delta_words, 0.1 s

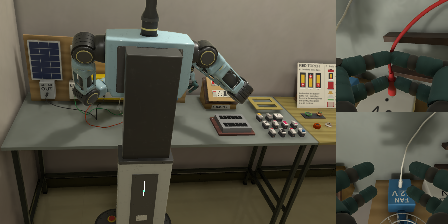R 160 697 1472, -2 99 17, -99 1 -16, 39, tips 19 -28 112, 19 28 112, -19 28 112, -19 -28 112. L -39 795 1489, 36 93 8, -93 36 -5, 0, tips 19 5 108, 19 -7 109, -19 -10 107, -19 11 107. Base. Camera 874, 5 49 87, 99 -10 0

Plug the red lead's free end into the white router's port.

R right 0 tipaway 0 open 1t500500500i500501500m500500500r500500500 L right 19 down 14 away 35 tipnear 4 ccw 1 tipright 3t500490491i500516486m500514489r500486489
